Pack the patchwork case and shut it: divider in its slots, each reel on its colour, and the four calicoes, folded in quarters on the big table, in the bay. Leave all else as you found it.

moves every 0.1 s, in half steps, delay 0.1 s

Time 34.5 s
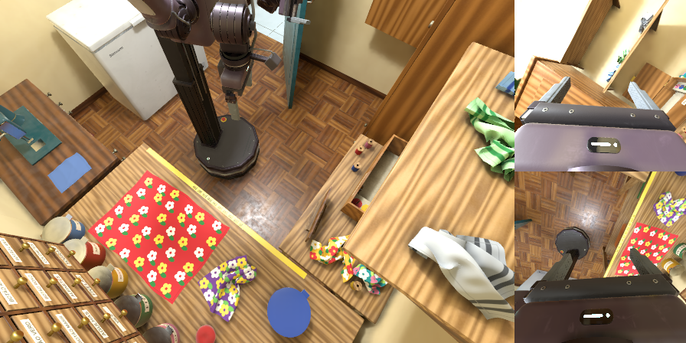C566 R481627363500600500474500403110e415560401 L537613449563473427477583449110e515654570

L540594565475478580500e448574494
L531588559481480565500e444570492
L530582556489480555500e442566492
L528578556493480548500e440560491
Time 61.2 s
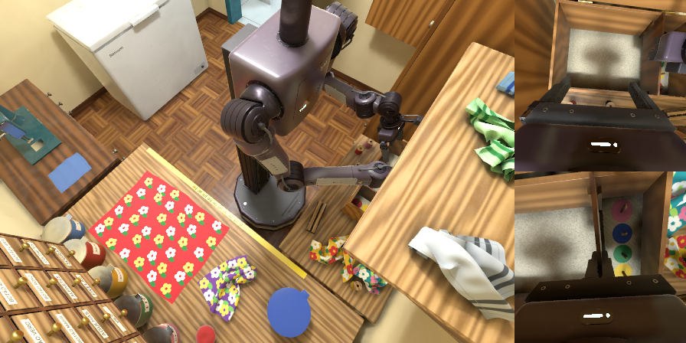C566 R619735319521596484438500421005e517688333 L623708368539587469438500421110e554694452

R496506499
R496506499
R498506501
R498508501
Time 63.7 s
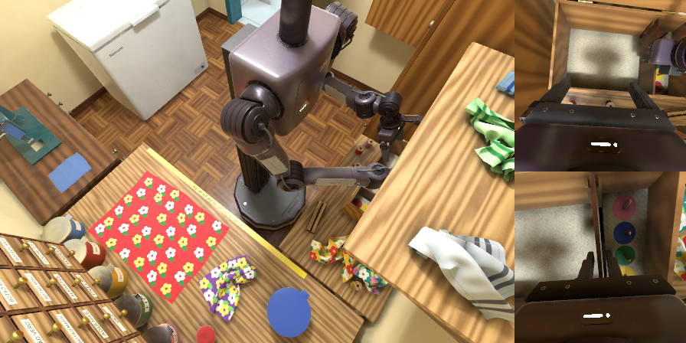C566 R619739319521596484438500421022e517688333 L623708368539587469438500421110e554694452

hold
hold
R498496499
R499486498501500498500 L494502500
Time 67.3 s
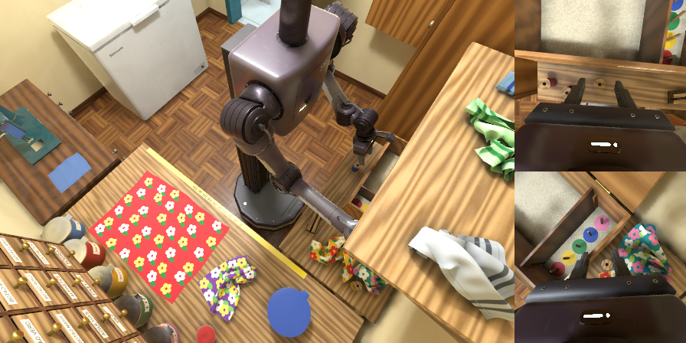C566 R605725295546588510522500402042e514689333 L603728369529593477438500421055e556690462

R485530494500468500500 L494524500
R483540493499468502500 L496526499501500502497
R480552490499466504500 L498528499
R476562489496468505503 L501526498
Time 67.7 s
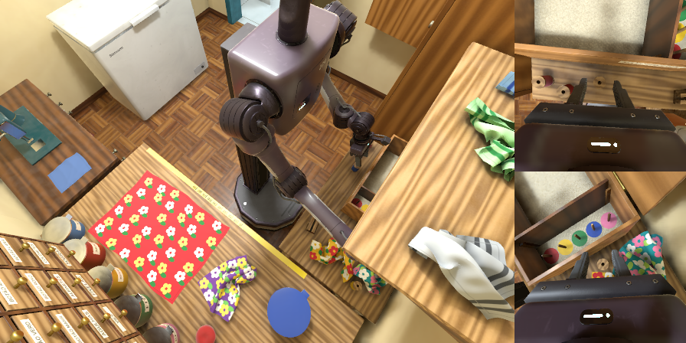C566 R604728293545587521543500409043e518685325 L601733369529593478438500421049e551691461

R489532487496472501500 L499520498502500501500
R489516495498478501500 L497514503502500501497
R491510502498484499500 L496510505
R493504502498490499500 L497506503
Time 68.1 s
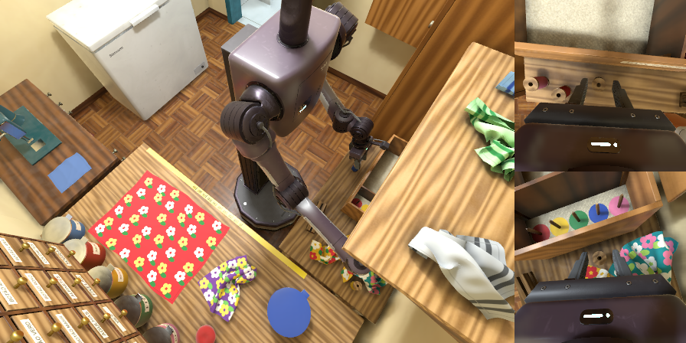C566 R600738290537588531562501422045e517683317 L602738368527594479438501421046e547691459

R496500501
hold
hold
hold
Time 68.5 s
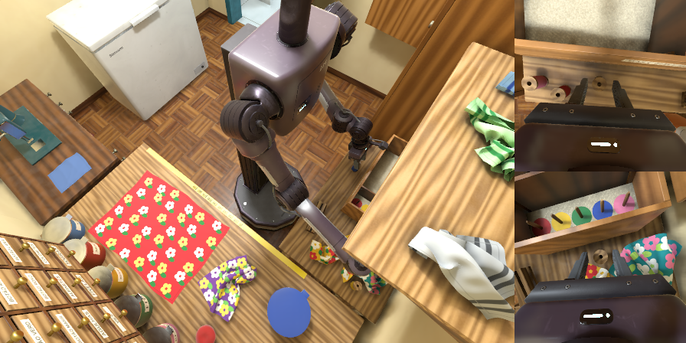C566 R599739291535588532567501426045e517683316 L602740369527594479438501421046e546691459

hold
hold
R501498504 L498498501
R501498504
hold
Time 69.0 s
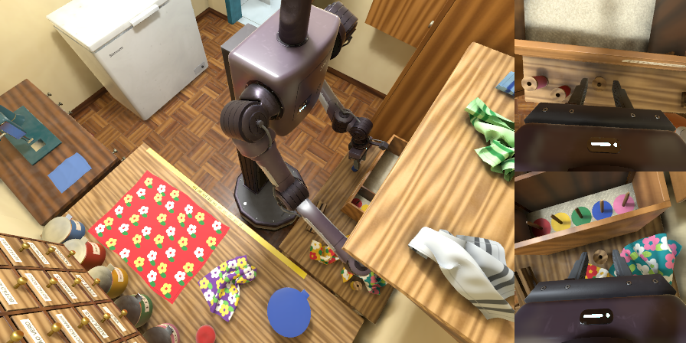C566 R600739291535588532567501426045e517683316 L601740369527594479438501421046e546691459

hold
R497502503 L498504501
R497508503 L499510502
R498516501 L499516502498500501500
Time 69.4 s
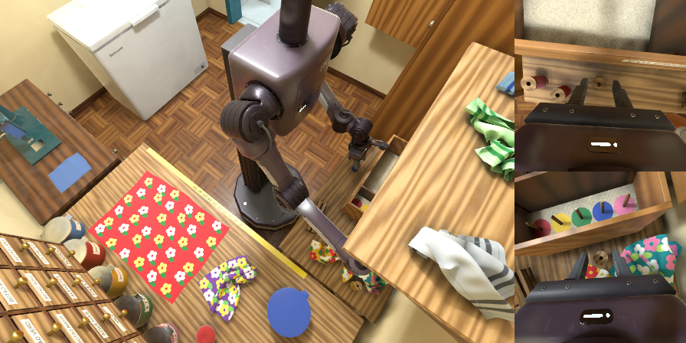C566 R600740291535588532567501426045e517683316 L602740369527594479438501421046e546691459

R498522501498500499500 L499520502
R498526501 L498526501
R498528501 L498530501
R499526502 L499528502
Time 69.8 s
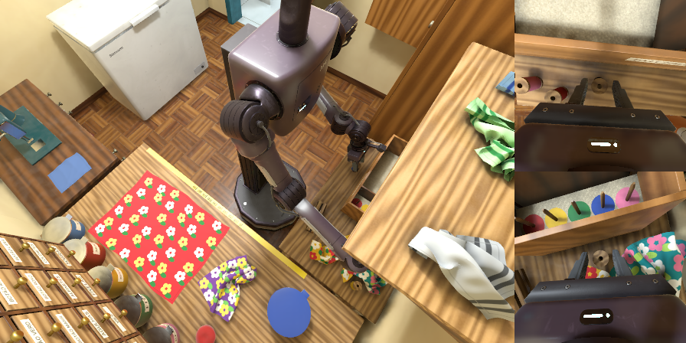C566 R600745291535588531567500426045e515684316 L602746369527594478438499421046e539691456

R498522501 L499522502
R498516501 L499514502
R498510501 L498510501
hold
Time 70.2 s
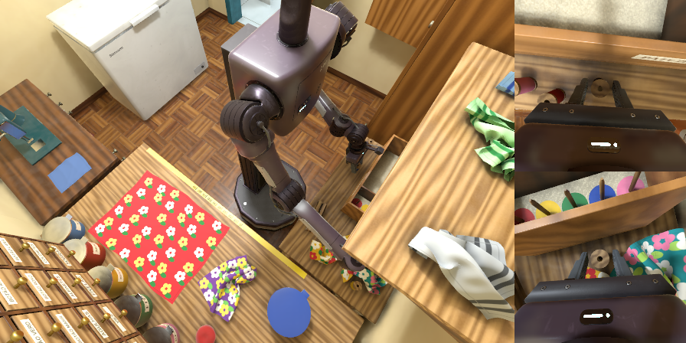C566 R600750291535588531567500426045e513684316 L602750369527594478438499421046e536691454

L499500502
hold
hold
R499498502500500500496 L499498502500500500496
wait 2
L498500499500500500496
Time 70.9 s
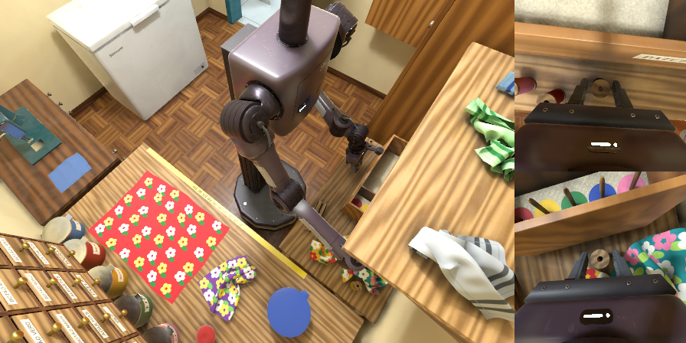C566 R600751291535588531567500426045e513684316 L602751369527594478438499421046e535691453

R499498502500500500496
R499498502500500500496 L498500501500500500496
R498498501500500500496
R498498501500500500496 L499498502500500500496
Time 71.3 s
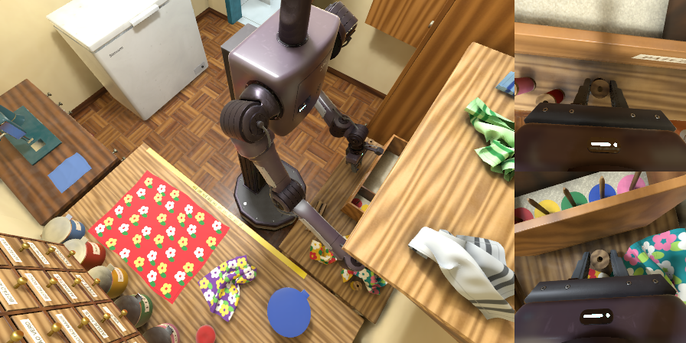C566 R600751291535588531567500426037e513684316 L602751369527594479438499421035e535691453

R498498501500500500496
R499498502501500498496 L499498502500500500496
R499498502501500498496
R498498501498500499496 L498500501500500500496
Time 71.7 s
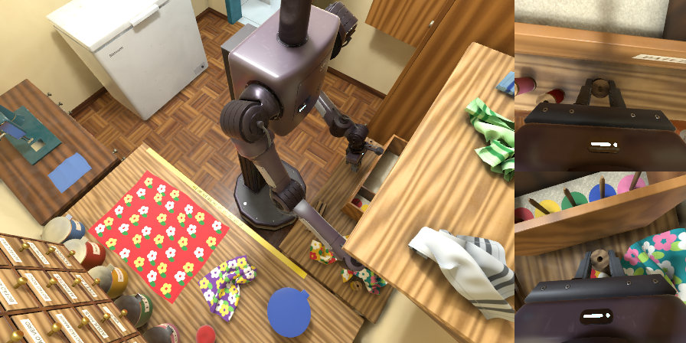C566 R600751291535588532567500426030e513684316 L602751369526594479438499421029e536691453

hold
R498498501500500500496 L498500501500500500496
hold
hold
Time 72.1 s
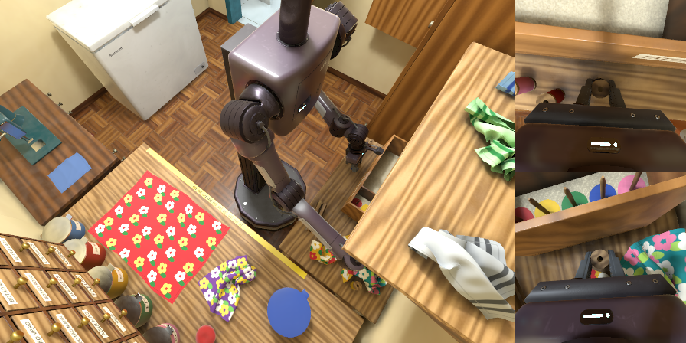C566 R600751291535588531567500426029e513685316 L602751369527594479438499421029e536691453

hold
hold
R499498502e496492478
Re492488462
Re491484460
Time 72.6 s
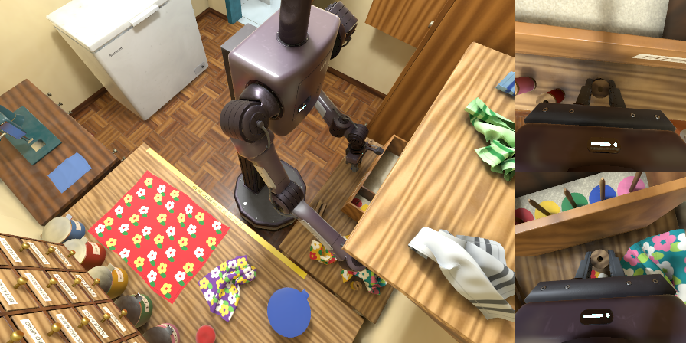C566 R600751291535588531567500426029e512684314 L602751369526594479438499421029e536691453

Re492482462
Re492482462
Re494480463
Re495478465
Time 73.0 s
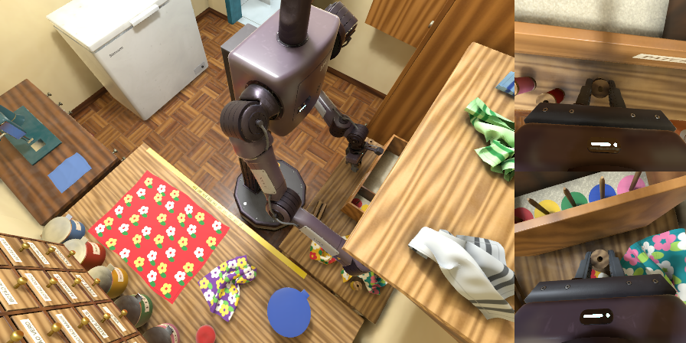C566 R600751291535588531567500426029e510681306 L602751369527594479438500421029e536692453

Re497478466
Re497478468
Re499476468
Re500474471
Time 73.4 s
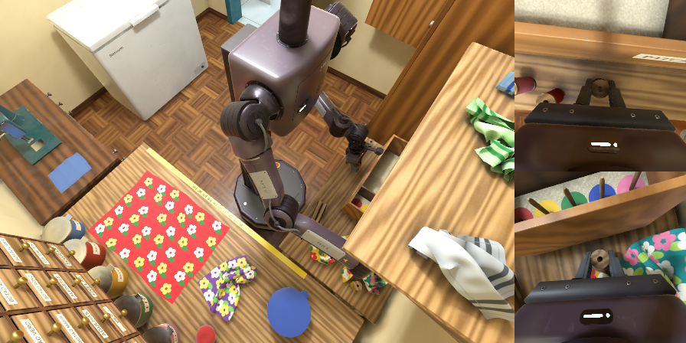C566 R600751291535588531567500426029e508677299 L602751369527594479438500421029e536692453

Re502472471
Re503472474
R499496502e503472474
R499486504e502478480 L499494502
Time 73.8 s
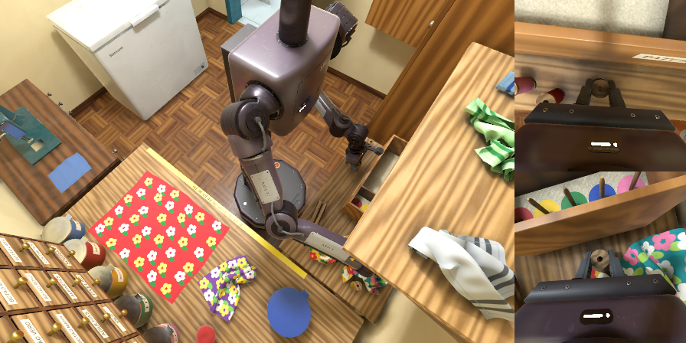C566 R600751291535588531567500426029e507671292 L602751369527594479439500421029e536691453

R498474501 L499486502
R498456501 L499474502
R499440504 L499464502
R499434502499506502500 L501456502
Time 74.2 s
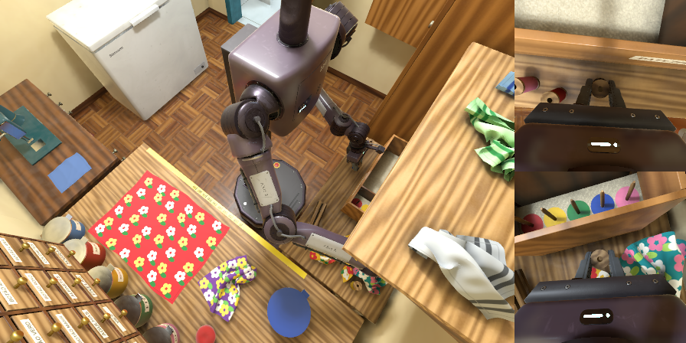C566 R600744291535588531567500426029e505668288 L602747369526594479438499421029e537691455

R501436502499514502500 L501452502
R502440501500524500500 L501452504
R501446502501530498500 L499450504
R501452502500532500500 L499450502
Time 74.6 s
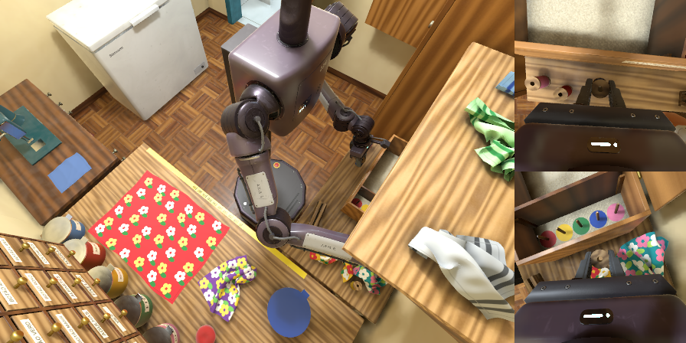C566 R600730291539588526556500417029e501666286 L602737370526594479438499421029e545691458

R504454501500532500500 L499450502
R505460504502532501500 L501450504
R504466507502532501500 L501450504
R507476512500532500500 L499456502
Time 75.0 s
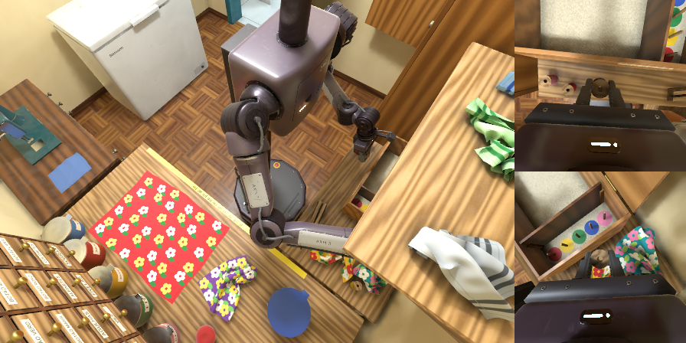C566 R601721292544588516533500406029e497667285 L602725370527594479439499421029e555690462

R511484520498534499500 L499462502e536498498
R512490524500534500500 L499470502e526500495
R511494526500532500500 L499480502e516500496
R513496527500532500500 L499488502
